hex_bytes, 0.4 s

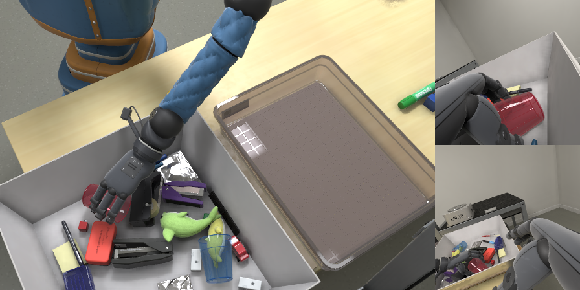R -495 722 584, 80 59 -6, -3 -6 -100, 96, tips 17 -13 122, 29 106 124, 6 107 125, -18 107 121. L -215 962 438, -36 91 -22, 42 37 83, 58, tips 16 -10 123, 27 -83 125, 6 -85 124, -16 -86 121. Camera 998, 2 85 52, 100 -3 0

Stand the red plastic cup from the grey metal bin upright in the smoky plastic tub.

8008008008008008000008008008008008008008008008008008008008207C372F8008008008D0800800800800800800800800800800800800
